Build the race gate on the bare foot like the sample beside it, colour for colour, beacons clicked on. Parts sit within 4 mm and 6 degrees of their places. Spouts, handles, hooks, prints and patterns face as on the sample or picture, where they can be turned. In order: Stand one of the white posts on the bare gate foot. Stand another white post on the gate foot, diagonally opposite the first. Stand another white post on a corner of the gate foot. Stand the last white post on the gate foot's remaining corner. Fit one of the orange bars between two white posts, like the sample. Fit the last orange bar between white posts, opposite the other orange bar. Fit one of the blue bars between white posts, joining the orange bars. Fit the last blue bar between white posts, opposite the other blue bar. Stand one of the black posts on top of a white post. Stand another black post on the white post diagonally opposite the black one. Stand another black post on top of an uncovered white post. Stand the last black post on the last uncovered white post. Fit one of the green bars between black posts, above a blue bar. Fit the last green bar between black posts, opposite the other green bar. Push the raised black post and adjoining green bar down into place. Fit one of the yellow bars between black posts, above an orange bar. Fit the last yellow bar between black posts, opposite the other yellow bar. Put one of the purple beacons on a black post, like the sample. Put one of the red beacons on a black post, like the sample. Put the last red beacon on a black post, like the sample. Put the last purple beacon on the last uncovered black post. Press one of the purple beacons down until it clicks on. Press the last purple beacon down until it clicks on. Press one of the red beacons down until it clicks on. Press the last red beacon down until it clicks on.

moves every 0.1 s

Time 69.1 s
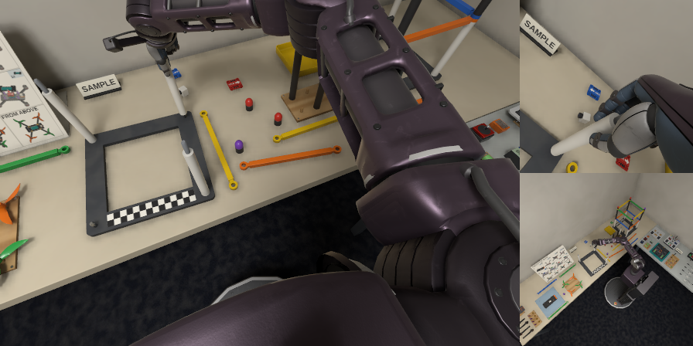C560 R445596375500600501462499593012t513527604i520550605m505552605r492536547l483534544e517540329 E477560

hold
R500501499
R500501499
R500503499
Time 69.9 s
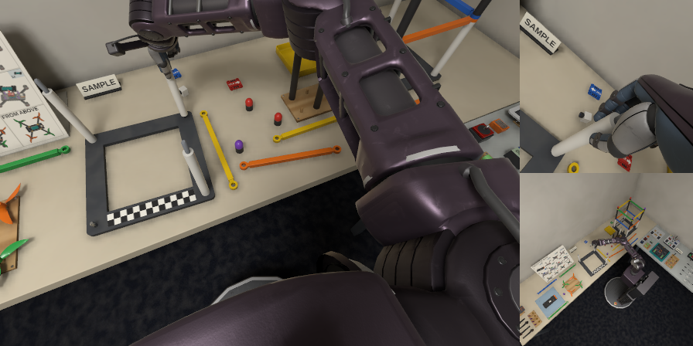C560 R445598375499600501462499593012t513527604i520550605m505552605r492536547l483534544e517541330 E477560

R501508499
R501509499
R500510499
R500510499
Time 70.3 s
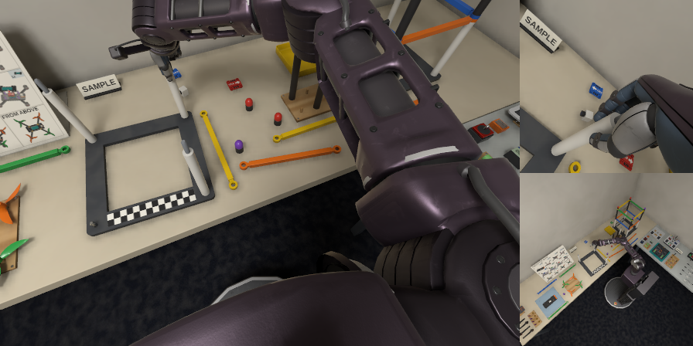C560 R445600375499600501462499593012t513527604i520550605m505552605r492536547l483534544e517542330 E477560

R500510499
R500509499
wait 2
R500504500t501508498i499496499m500497499l500499501
R500502499t500499500i500500501m500499500l500500501
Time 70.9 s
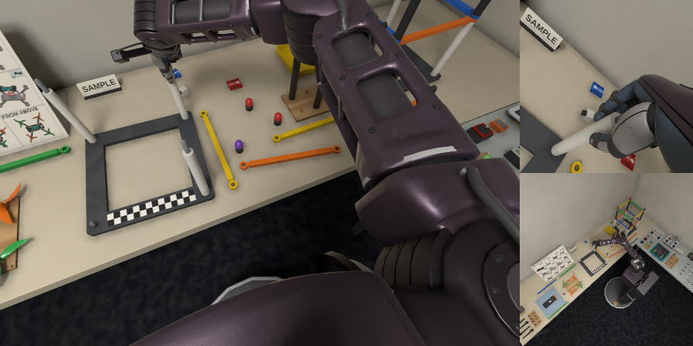C560 R445601375499600501462498593012t513526604i520550605m505552605r492536547l483533544e517543330 E477560

R500501499t500498500i500502500m500502500l500501500
Rt500496500i500504500m500504500l500501500
R500500499t500491500i500512499m500510500r500500501l500500501
R500497499t500490499i500512499m500510500r500497503l500500502
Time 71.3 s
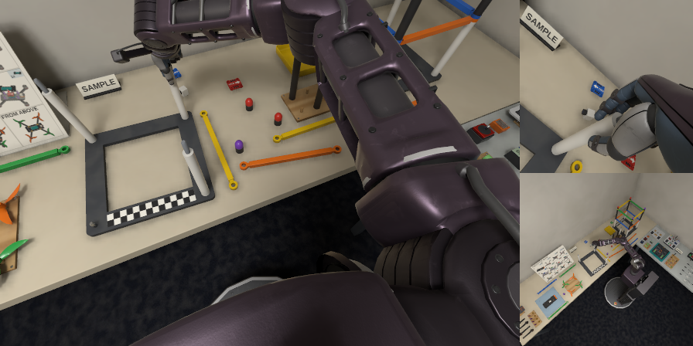C560 R446601375500600501462499593021t513522605i520555606m505557605r492536547l482534544e517543329 E477560

R500490499t500494500i500508500m500506501r500498505l500500503
R499482499r500499503l500500503
R499474499r500500502
R500467498r500501503e503480498
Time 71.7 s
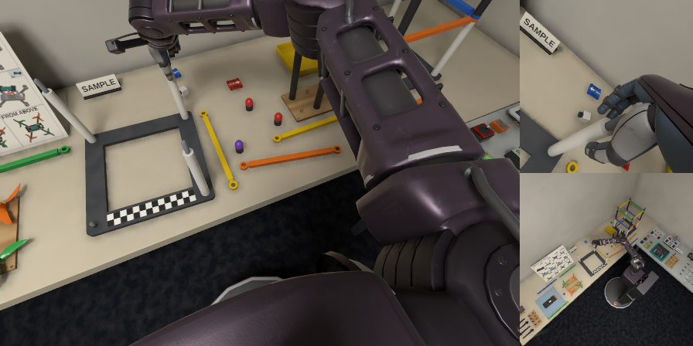C560 R446597375500600501462499593035t513516604i520563605m505563606r492534551l482534547e518540329 E477560

R503459499500501500500l500500501
R508452501500502500500r500501503l500500501
R518452505500504500500r500500502
R528458508500506500500
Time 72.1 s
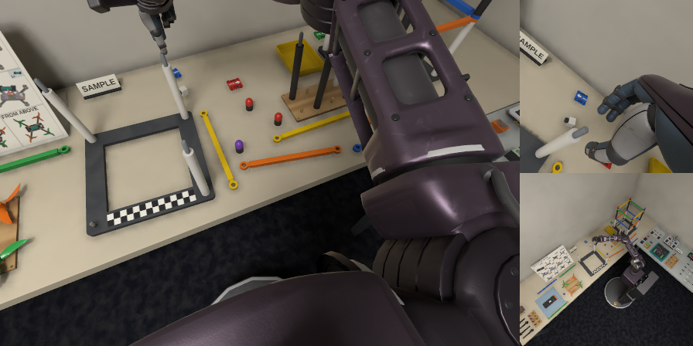C560 R449578376499600501465499594034t513516605i520563606m505563606r492535555l481534549e521531329 E477560

R540472511500508500500r500499501l501499501e529484500
R548485513500509500500e536490500
R554496515500511500500e539496500
R556502516500512500500e540501499
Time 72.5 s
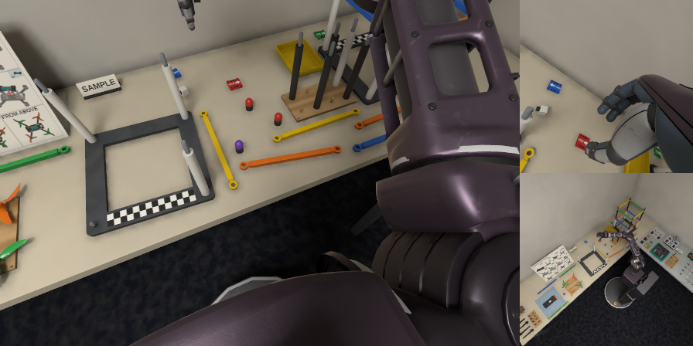C560 R467571381499600501477499597034t513516605i520563606m505563606r492534556l482533550e534526328 E477560

R556506516500511499500e537502498
R555506516500511499500
R555506516500511500500
R555505516499512500500
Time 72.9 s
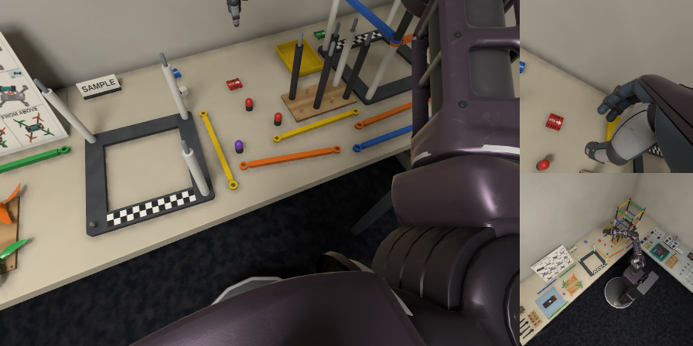C560 R486573387500600501490499599034t513516605i520563606m505563606r492534556l482533550e549528327 E477560

R555505516499512500500
R555505516500511499500e527505493
R555506516500511499500e525504492
R555505516500511499500
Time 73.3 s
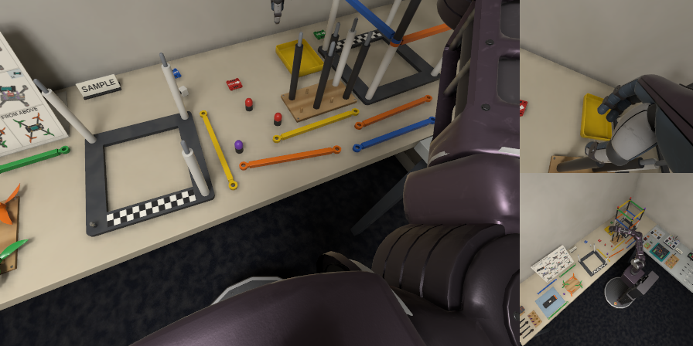C560 R508576394500600500505500600034t513516605i520563606m505563606r492534556l482533550e560530324 E477560

R555505516500512500500
R555506516500512500500
R555506516500512500500
R555505515500511499500e512505495
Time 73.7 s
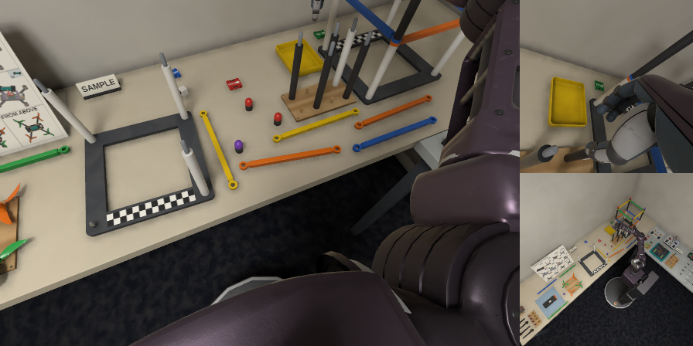C560 R533578401499600500523500597034t513516605i520563606m505563606r492534556l482533550e567534322 E477560

R553505515501511499500e508503497
R550504514501510499500
R540504511500508499500
R528502508500506500500
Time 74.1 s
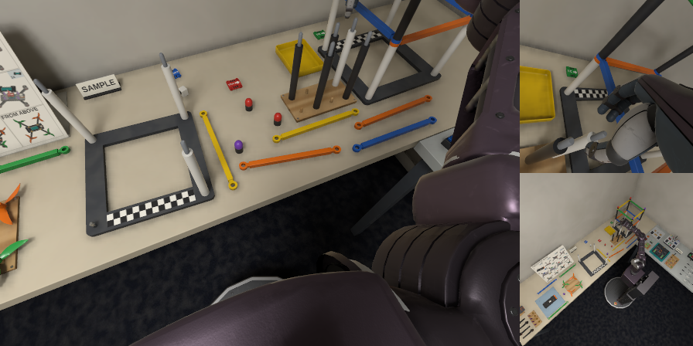C560 R553581407500600500536500593034t513516605i520563606m505563606r492534556l482533550e569536321 E477560

R514500504
R505499500
hold
hold
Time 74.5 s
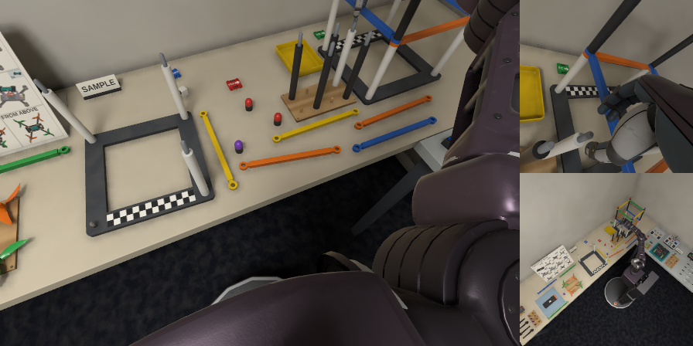C560 R557581408500600500539500592034t513516605i520563606m505563606r492534556l482533550e569536321 E477560

hold
R500507498
R501515498
R501522498
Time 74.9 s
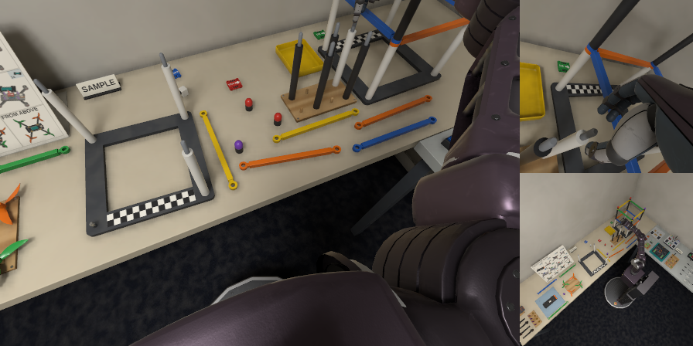C560 R557585408500600500539500592034t513516605i520563606m505563606r492534556l482533550e569537321 E477560

R500525499501500500500
R499525499
R499523499
R499520498
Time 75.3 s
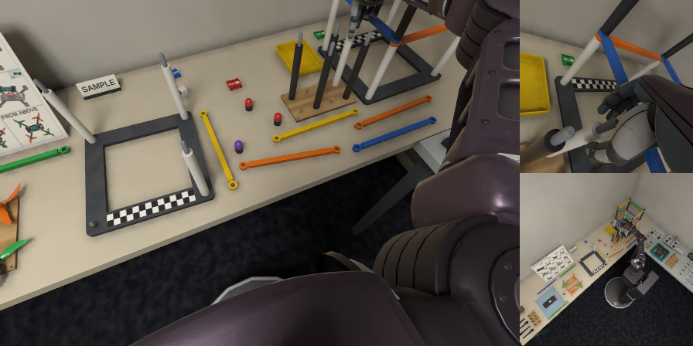C560 R557595408500600501539499592034t513516605i520563606m505563606r492534556l482533550e570542322 E477560

R499518499
R499516498
R499513499
hold
